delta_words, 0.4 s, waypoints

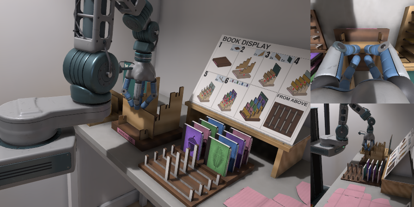R -34 358 909, -4 100 -3, 11 3 99, 21, tips 0 -20 157, 20 0 157, 0 20 157, -20 0 157. Base. Camera 492, 3 36 93, 100 -8 0

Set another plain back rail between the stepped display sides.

R left 37 up 46 away 75 tipnear 1 tipleft 1 open 2t500499500i501500500m500500500r499500500 B500500500
